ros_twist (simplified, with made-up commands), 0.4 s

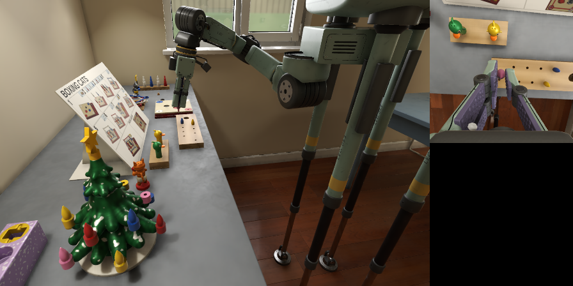R 617 -5 174, 20 5 -98, 32 -95 1, 11. Base. Camera 432 728 422, 7 -87 -48, -100 -9 1

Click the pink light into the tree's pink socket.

twist: {linear: {x: -0.040, y: 0.270, z: 0.076}, angular: {x: 0.00, y: -0.01, z: 0.13}}
gripper: {position: 0.000}
cmd_vel: {linear: {x: 0.000, y: 0.000}, angular: {z: 0.000}}
